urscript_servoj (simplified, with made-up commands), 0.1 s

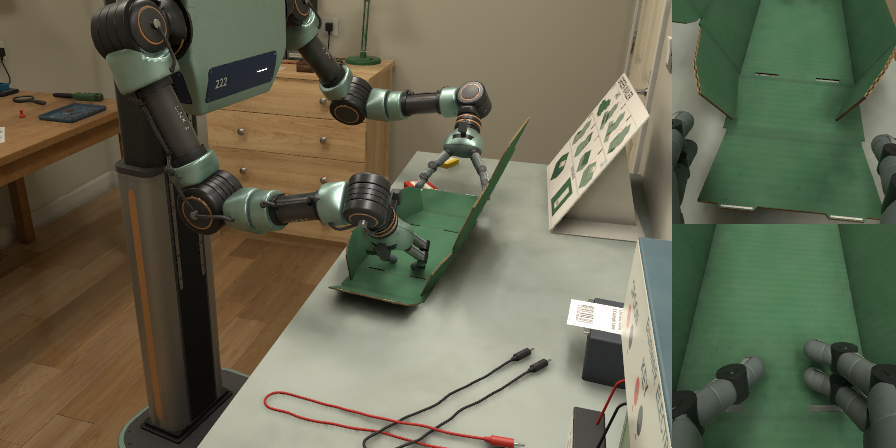R joints 15 -7 91 36 -101 2, 499 -37 22, 2 67 -74, 99 10 12, 28, tips 0 -23 145, 12 23 146, -12 22 145. L joints 11 36 89 84 -92 12, 484 274 59, 9 -74 -67, -99 -12 0, 126, tips 0 75 145, 12 -74 147, -12 -74 147. Torso joints 732. Base. Camera 925 -1102 601, -43 81 -41, 88 47 0
right: servoj([0.2689, -0.1220, 1.5930, 0.6362, -1.7674, 0.0369])
right: rq_move(198)
right: set_thumb([0.000, -0.023, 0.145])
right: set_index([0.012, 0.023, 0.146])
right: set_middle([-0.012, 0.022, 0.145])
left: servoj([0.1928, 0.6270, 1.5564, 1.4588, -1.6100, 0.2065])
left: rq_move(0)
left: set_thumb([0.000, 0.075, 0.145])
left: set_index([0.012, -0.074, 0.147])
left: set_middle([-0.012, -0.074, 0.147])
set_torso([0.732])
set_base([0.000, 0.000, 0.0000])

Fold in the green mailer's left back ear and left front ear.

right: servoj([0.2736, -0.1166, 1.5584, 0.6354, -1.7633, 0.0396])
right: rq_move(192)
right: set_thumb([0.000, -0.024, 0.145])
right: set_index([0.012, 0.023, 0.147])
right: set_middle([-0.012, 0.024, 0.148])
left: servoj([0.2265, 0.5659, 1.5033, 1.4000, -1.6428, 0.1632])
left: set_thumb([0.000, 0.075, 0.146])
